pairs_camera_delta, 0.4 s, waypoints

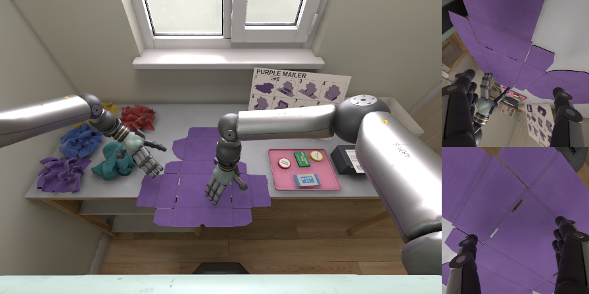R 16 151 736, -3 63 78, -72 53 -46, 126, tips 0 -76 145, 23 74 147, 0 74 147, -23 74 147. L -241 47 737, 69 58 43, -7 -54 84, 126, tips 0 75 145, 23 -74 147, 0 -74 147, -23 -74 147. Base. Head 0 52. Camera 1479, 0 -61 -79

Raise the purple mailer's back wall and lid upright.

R: position x=-51 y=+3 z=-2 rotation rx=+1.0 ry=+13.2 rz=+13.0 thumb thumb_x=+0 thumb_y=+1 thumb_z=+0 index index_x=+0 index_y=+0 index_z=+0 middle middle_x=+0 middle_y=+0 middle_z=+0 ring ring_x=+0 ring_y=+0 ring_z=+0 | L: position x=+5 y=-14 z=+0 rotation rx=-1.7 ry=+3.5 rz=-4.7 thumb thumb_x=+0 thumb_y=+0 thumb_z=+0 | base forward=+0 left=+0 turn_left=+0.0 | head pan=-0.1 tilt=-0.1
